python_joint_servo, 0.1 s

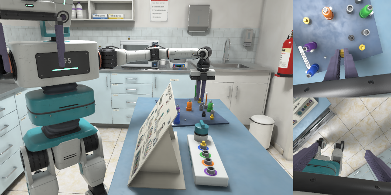R joints 124 33 -76 98 -53 116 -103, 345 -140 405, 0 0 -100, 0 -100 0, 128. L joints 91 96 -86 78 -97 98 -59, 291 687 136, -9 9 -99, 65 76 1, 11. Torso joints 394. Base. Camera 1002 -264 495, -75 59 -30, 62 79 1
right.servo_j([2.168, 0.583, -1.323, 1.716, -0.934, 2.016, -1.795])
right.gripper.move(0.128)
left.servo_j([1.589, 1.678, -1.506, 1.358, -1.701, 1.711, -1.036])
left.gripper.move(0.011)
torso.move(0.394)
base.move(0.000, 0.000, 0.000)

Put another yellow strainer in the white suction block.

right.servo_j([2.168, 0.584, -1.323, 1.716, -0.933, 2.016, -1.795])
left.servo_j([1.586, 1.601, -1.476, 1.406, -1.680, 1.757, -0.859])
left.gripper.move(0.000)
